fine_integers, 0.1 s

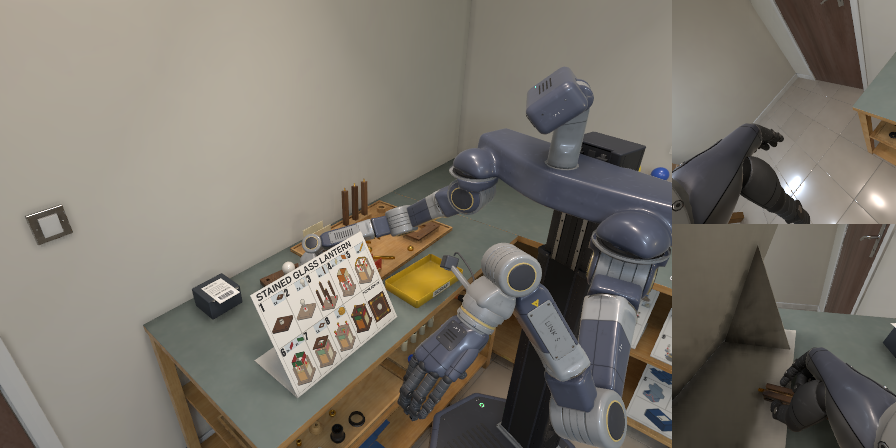R 518 -396 30, -9 55 -83, 99 15 0, 12, tips 15 28 124, 15 67 125, 6 43 73, -10 40 65, -21 39 59. L 535 209 362, 0 0 -100, -100 0 0, 96, tips 15 12 123, 21 -106 124, 4 -106 125, -13 -107 122, -28 -104 102. Base. Camera 882 588 963, -38 -78 -49, -89 46 -4
51755,-39558,3036,-17215,-20049,-5216,1232,1535,2781,12377,1544,6693,12473,626,4333,7339,-1005,4018,6529,-2111,3903,5874,53485,20949,36215,22207,-22207,-32,9600,1505,1200,12308,2109,-10567,12423,401,-10621,12530,-1254,-10687,12155,-2814,-10438,10222,0,0,0

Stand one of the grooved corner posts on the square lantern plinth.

51798,-39570,3025,-17218,-20052,-5218,1821,1534,2341,12477,1534,7028,12572,635,4339,7452,-1008,4011,6637,-2065,3899,5990,53480,20947,36218,22209,-22208,-7,9600,1505,1199,12308,2110,-10567,12423,401,-10621,12529,-1254,-10687,12155,-2814,-10438,10222,-15,-5,2
